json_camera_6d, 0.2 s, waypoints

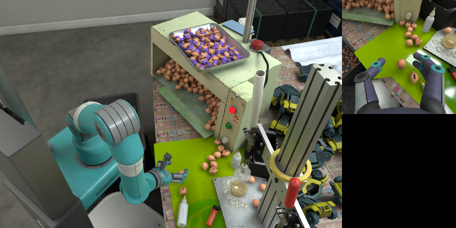R 20 193 1022, 55 -10 83, 78 43 -46, 56, tips 0 -36 123, 10 35 123, -10 35 123. Camera 1710, -3 -71 -71
{"arm": {"position": [0.020, 0.193, 1.022], "rotation": [0.309, -0.898, -0.313, 0.777, 0.428, -0.461], "gripper": 0.056, "thumb": [0.000, -0.036, 0.123], "index": [0.010, 0.035, 0.123], "middle": [-0.010, 0.035, 0.123]}}

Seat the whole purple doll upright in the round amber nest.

{"arm": {"position": [0.023, 0.199, 1.029], "rotation": [0.288, -0.891, -0.350, 0.778, 0.431, -0.458], "gripper": 0.046, "thumb": [0.000, -0.031, 0.123], "index": [0.010, 0.030, 0.123], "middle": [-0.010, 0.030, 0.123]}}
